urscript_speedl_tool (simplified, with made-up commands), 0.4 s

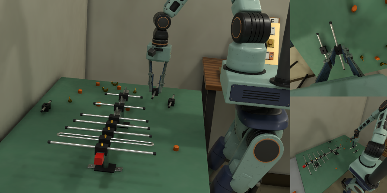R 90 588 1816, 0 100 1, -99 0 15, 25. Base. Camera 658, 3 33 94, 100 -8 0

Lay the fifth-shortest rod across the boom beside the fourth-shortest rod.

speedl(in_tool([0.230, 0.038, -0.151, 0.01, 0.00, 0.82]), a=5)
rq_move(253)
set_base([0.000, 0.000, 0.000])
